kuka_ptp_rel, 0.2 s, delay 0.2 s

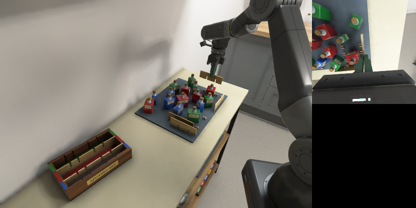R joints 65 56 57 0 66 -38, 272 -613 116, 0 0 -100, -45 -89 0, 3. Torso joints 470. Base. Camera 432 375 638, 10 -79 -61, -99 -16 4

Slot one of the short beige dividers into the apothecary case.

PTP_REL {A1 -3.80, A2 -3.54, A3 4.38, A4 0.02, A5 -0.82, A6 3.80}
GRIP(0.1)
